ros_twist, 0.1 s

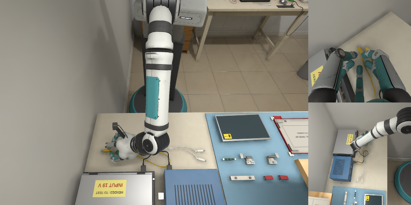R 710 -73 876, 1 -70 -71, -22 69 -69, 30, tips 0 -23 146, 21 -7 147, 13 18 147, -14 19 146, -21 -7 147. Base. Camera 878 130 1525, -55 -11 -82, -20 98 0

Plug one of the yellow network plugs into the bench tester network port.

twist: {linear: {x: 0.000, y: -0.021, z: -0.044}, angular: {x: -0.18, y: -0.17, z: -0.21}}
gripper: {position: 0.029}
thumb: {thumb_x: 0.000, thumb_y: 0.000, thumb_z: 0.000}
index: {index_x: 0.000, index_y: 0.000, index_z: 0.000}
middle: {middle_x: 0.000, middle_y: 0.000, middle_z: 0.000}
ring: {ring_x: 0.000, ring_y: 0.000, ring_z: 0.000}
little: {little_x: 0.000, little_y: 0.000, little_z: 0.000}
cmd_vel: {linear: {x: 0.000, y: 0.000}, angular: {z: 0.00}}
